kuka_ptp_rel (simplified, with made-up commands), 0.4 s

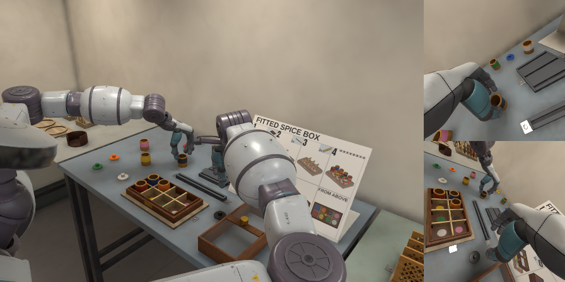R joints 129 21 -80 96 85 -64 13, 744 174 944, 0 0 -100, 45 89 1, 52, tips 21 22 154, 34 94 155, 9 94 155. L joints -24 105 58 103 68 -60 52, 778 522 863, 0 0 -100, -95 -30 0, 45, tips 21 -25 153, 29 -90 155, 5 -90 155. Torso joints 254. Base. Camera 238 -608 1511, 47 77 -43, 86 -51 1

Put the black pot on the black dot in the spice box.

R: GRIP(52.5)
L: PTP_REL {A1 -0.40, A2 -0.01, A3 -0.48, A4 0.08, A5 -0.55, A6 0.71, A7 0.51}
L: GRIP(20.9)
L: SET_thumb({thumb_x 0.1, thumb_y -3.0, thumb_z 0.0})
L: SET_index({index_x 0.0, index_y 7.8, index_z 0.0})
L: SET_middle({middle_x 0.0, middle_y 7.2, middle_z 0.0})
